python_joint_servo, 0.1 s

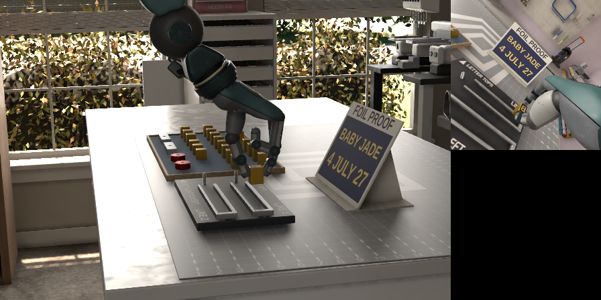R joints 90 70 90 -17 0, 73 -606 79, 0 0 -100, 0 -100 0, 7, tips 15 31 124, 15 61 125, 7 45 63. Torso joints 969. Base. Camera -982 -362 348, 96 -18 -22, -19 -98 -2
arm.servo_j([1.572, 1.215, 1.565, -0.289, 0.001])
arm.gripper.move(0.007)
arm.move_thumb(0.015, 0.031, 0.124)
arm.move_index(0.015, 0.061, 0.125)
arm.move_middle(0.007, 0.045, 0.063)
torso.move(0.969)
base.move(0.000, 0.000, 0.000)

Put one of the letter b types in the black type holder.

arm.servo_j([1.570, 1.215, 1.566, -0.289, 0.002])
arm.gripper.move(0.000)
arm.move_thumb(0.016, 0.043, 0.120)
arm.move_index(0.018, 0.049, 0.121)
base.move(-0.021, 0.000, -0.001)
